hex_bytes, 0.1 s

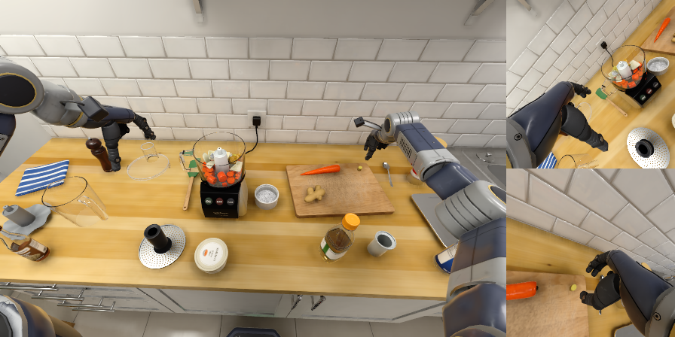R 450 535 598, 0 100 0, 42 0 91, 40, tips 15 19 124, 24 75 125, 6 74 125, -10 40 66, -22 39 60. L -284 320 370, 0 100 1, -29 0 -96, 96, tips 15 12 123, 23 -106 124, 6 -106 125, -10 -40 66, -21 -39 60. Base. Head 2 46. Camera 655, 0 72 69, 100 0 0

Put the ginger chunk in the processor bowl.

80080080080080080094A800800800800800800800800800800800800800800800800800800800800800000800800800800800800800800800800800800800800800800800800800800
